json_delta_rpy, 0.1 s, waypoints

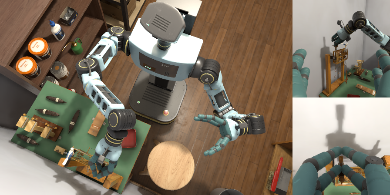R 644 -23 436, 81 -10 -58, -6 -99 8, 0, tips 19 -6 132, 19 8 132, -19 7 132, -19 -7 131. L 389 277 436, 55 -82 18, -83 -55 0, 112, tips 19 66 131, 19 -66 131, -19 -66 131, -19 66 131. Base. Camera 555 115 1237, -26 -11 -96, -37 93 0

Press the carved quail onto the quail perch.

{"right": {"position": {"x": 0.0, "y": 0.0, "z": -8.0}, "grip": 0.01, "thumb": {"thumb_x": 0.0, "thumb_y": 6.4, "thumb_z": -2.1}, "index": {"index_x": 0.0, "index_y": -6.0, "index_z": -3.0}, "middle": {"middle_x": 0.0, "middle_y": -5.0, "middle_z": -2.0}, "ring": {"ring_x": 0.0, "ring_y": 5.0, "ring_z": -2.0}}, "left": {"position": {"x": 0.4, "y": -0.3, "z": 0.1}, "rotation": {"roll": 0.0, "pitch": 0.6, "yaw": 0.1}}, "base": {"forward": 0.6, "left": -0.7, "turn_left": 0.0}}
